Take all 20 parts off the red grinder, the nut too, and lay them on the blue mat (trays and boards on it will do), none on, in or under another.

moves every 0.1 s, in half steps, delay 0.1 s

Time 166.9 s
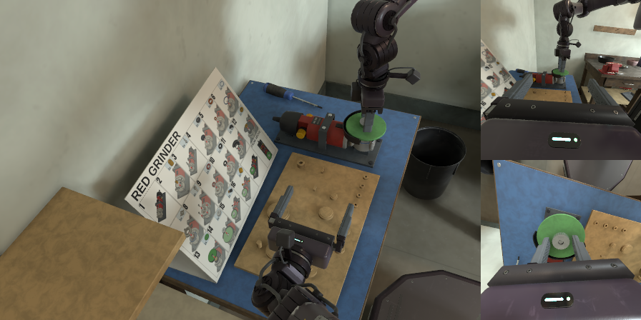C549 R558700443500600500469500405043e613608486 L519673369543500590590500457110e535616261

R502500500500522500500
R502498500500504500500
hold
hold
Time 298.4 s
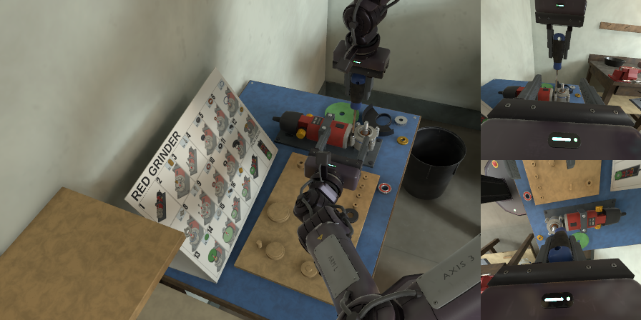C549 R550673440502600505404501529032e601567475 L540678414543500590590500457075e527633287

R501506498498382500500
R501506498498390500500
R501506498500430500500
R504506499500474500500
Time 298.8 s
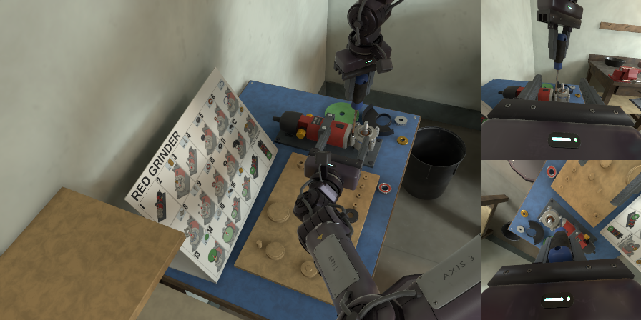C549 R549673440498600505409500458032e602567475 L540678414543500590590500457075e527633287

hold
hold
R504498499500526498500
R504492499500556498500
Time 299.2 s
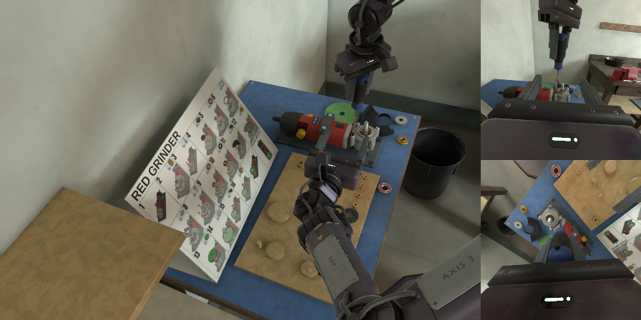C549 R549673440498600505407500464032e602567476 L540678414543500590590500457075e527633286

R504490499500584500500
R506494499500606500500
R505496497500616500500
R503498497500616500500e495516503
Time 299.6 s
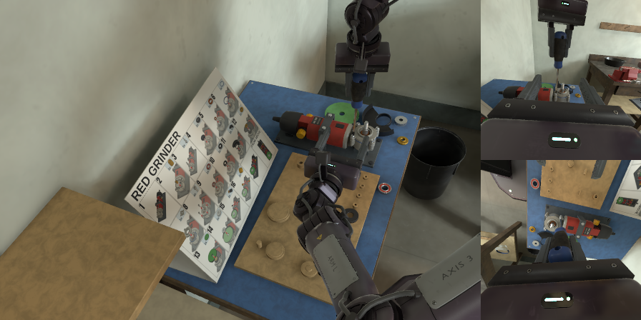C549 R550672440503600504407501537032e602571477 L540678414543500590590500457075e527633286

R502498500500618502500
R502498500500618502500
R503500497500618500500
R503500497500616500500e504516507
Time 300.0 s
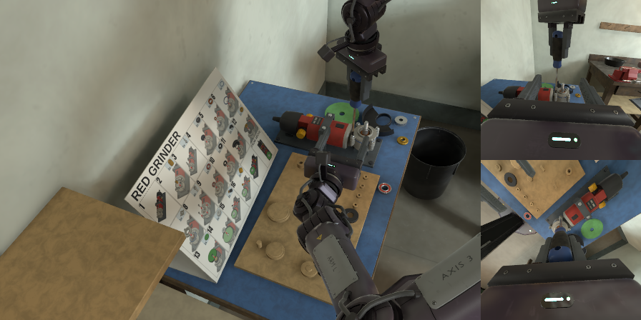C549 R550672440505600500471501596032e603576479 L540678414543500590590500457075e527633286

R501498498500616500500e502504501
R501498498500616500500e504498501
R501498498500618500500
R501498498500616500500
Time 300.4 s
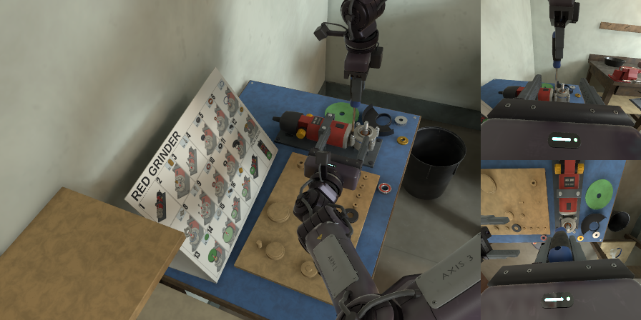C549 R550672440504600496556501583032e605577480 L540678414543500590590500457075e527633286

R501498498500616500500e508516506
R500498498502618500500
R500498498502618500500e505508505
R501500498500618500500e504496501
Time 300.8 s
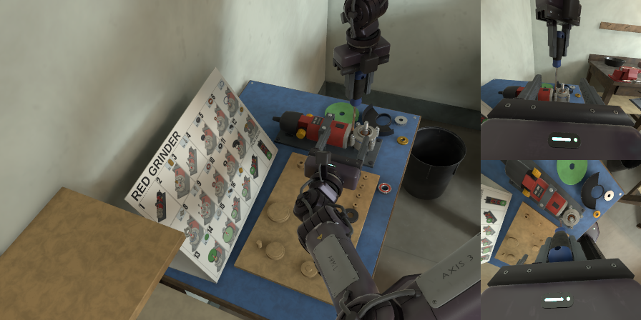C549 R550672440500600495600501508032e608580482 L540678414543500590590500457075e527633286

R502498500500618500500
R500498500500616500500
R502500500500616500500e498508500
R502500500500612500500e495488495
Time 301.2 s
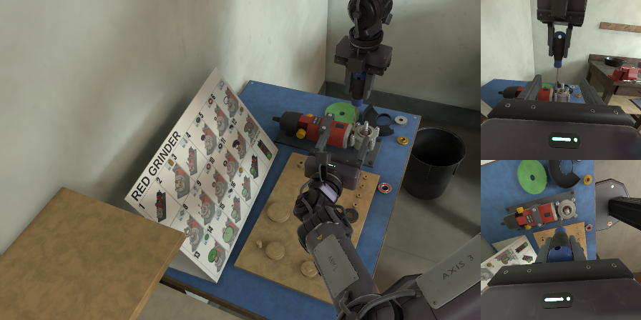C549 R549672440496600497569501428032e609581483 L540678414543500590590500457075e527633286

R501502498500584500500
R500504498500550500500
R502506500500524500500
R502508501500500500500
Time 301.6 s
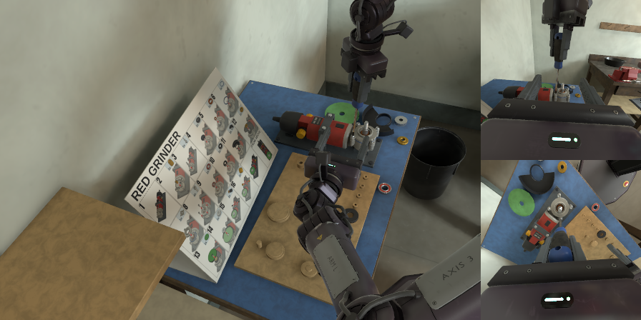C549 R549673440495600499531500405032e609581483 L540678414543499590590500457075e527633286

R504506499500452500500e495492497
R504506499500406500500
R504506499502386500500
R504506499502382500500e490490494
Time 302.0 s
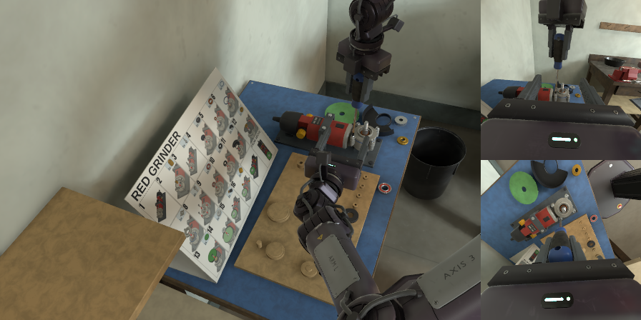C549 R549673439496600496578500437032e608579482 L540678414543500590590500457075e527633287

R504506499500382500500
R504506501500382500500
R504506501500382502500
R504506501500382502500
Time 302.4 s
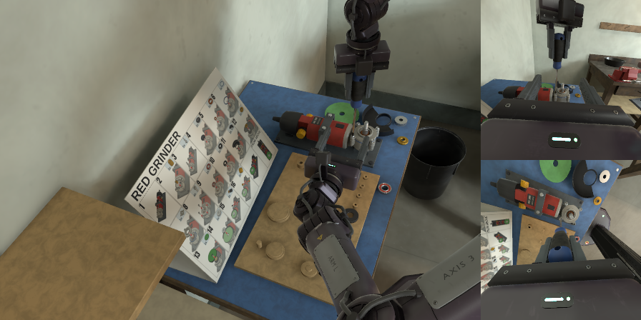C549 R550673439501600494598500520032e607576481 L540678414543500590590500457075e527633287

R504506501500382502500e480480485
R504506501500382502500
R502506501500382502500
R502506500500382502500
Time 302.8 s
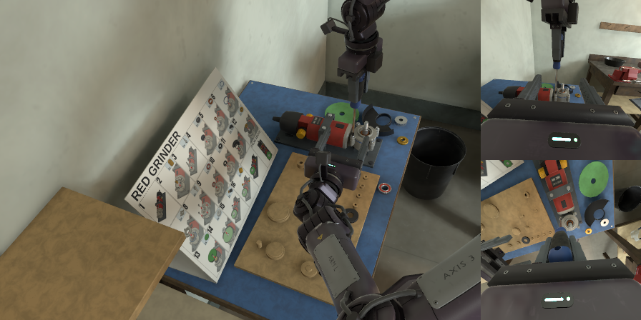C549 R550673440505600497547501588032e603571478 L540678414543500590590500457075e527633287

R502506501500382502500e485496489
R502506501499382502500
R502506501498382500500
R500506500500382500500e491502498
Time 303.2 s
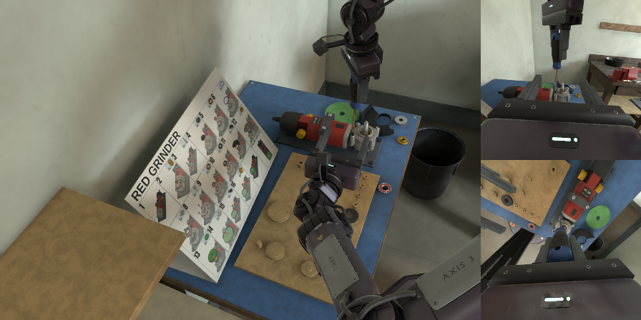C549 R550673440505600501462501592032e601569476 L540678414543500590590500457075e527633287

R502506500498382500500
R502506500498382500500
R502506500498382500500
R501506498498382500500e504512507
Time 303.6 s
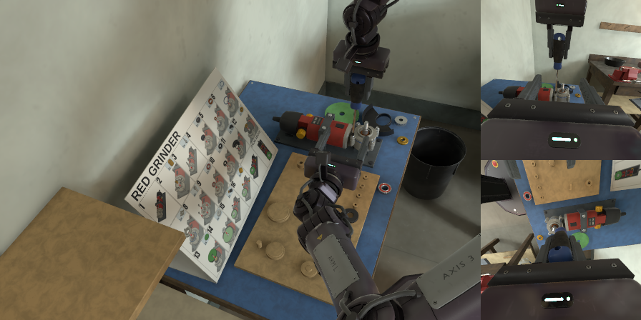C549 R550673440502600505404500529032e601567475 L540678414543500590590500457075e527633287

R501506498498382500500
R502506500498390499500
R502506500498430499500
R504506499500474500500
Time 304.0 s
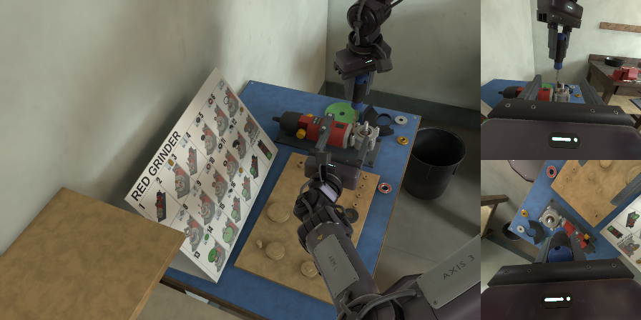C549 R549673440498600505409501458032e602567476 L540678414543500590590500457075e527633287

R503506497500494500500
hold
R504504499500504500500
R504498499498526500500
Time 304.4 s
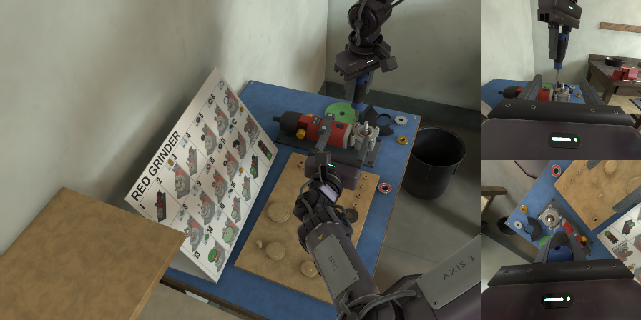C549 R549673440498600505409501458032e602567476 L540678414543500590590500457075e527633287

R504492499498554500500
R504490499500584500500
R504492499500606500500
R505498497500614500500
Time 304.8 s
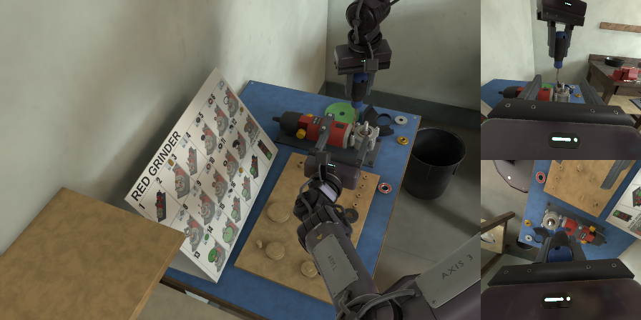C549 R550672440501600505401500516032e602570477 L540678414543500590590500457075e527633286

R503500497500616500500e495516503
R504498499500616500500
R501498498500616500500
R503500497500618500500
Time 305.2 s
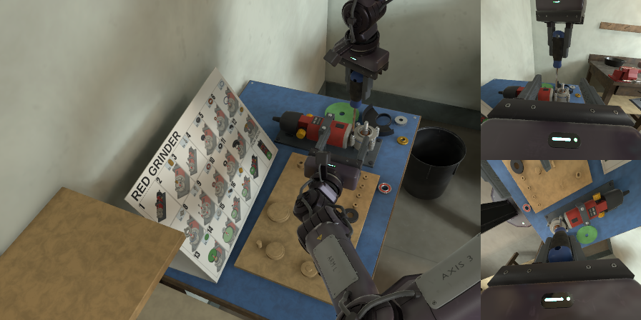C549 R550672440505600502450501587032e602574478 L540678414543500590590500457075e527633286

R503498497500618500500e503508503
R502498500500616500500e504496501
R501498498502616500500
R501498496502618500500e506514507
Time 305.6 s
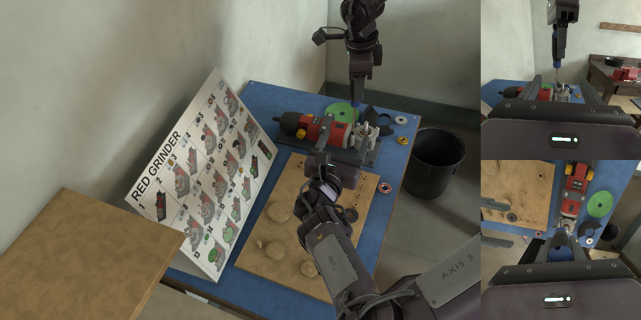C549 R550672440505600497536501593032e604576480 L540678414543500590590500457075e527633286

R501498498500618500500
R502498500500616500500
R502498500500616500500e507504502
R500500498500616500500e504492499
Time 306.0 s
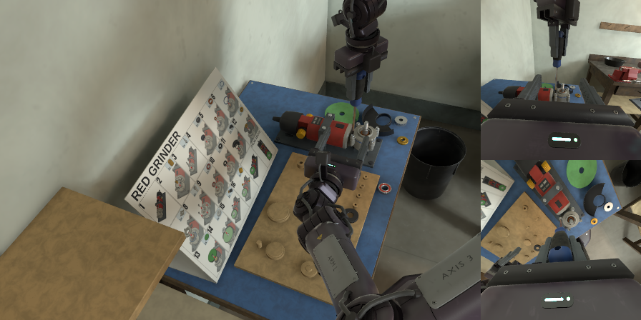C549 R550672440501600495595500530032e607579482 L540678414543500590590500457075e527633286

R500498498502618500500
R501498498502618500500
R502498500500618500500e503512503
R502498500500616500500e500496500
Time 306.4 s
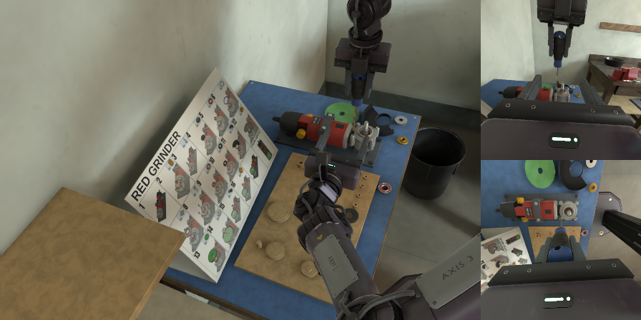C549 R550672440497600496583500444032e609581483 L540678414543500590590500457075e527633286

R500500500500610500500e495492497
R502502500500584500500
R501506498500550500500
R502508500500524500500
